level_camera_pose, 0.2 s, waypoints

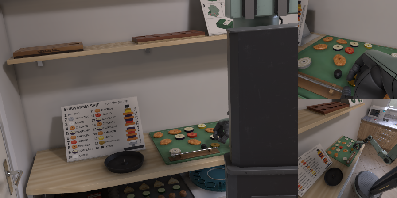R 286 679 1479, -49 87 -10, -21 -1 98, 6, tips 23 38 128, 24 74 130, 8 52 90, -13 49 80. Base. Camera 1617, -3 28 96, 100 9 0
R572670620451587490479499598006t500500500i500500500m500500500r500500500 B500500500

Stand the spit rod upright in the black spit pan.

R569676619451586490480500598007m501500500r500501500
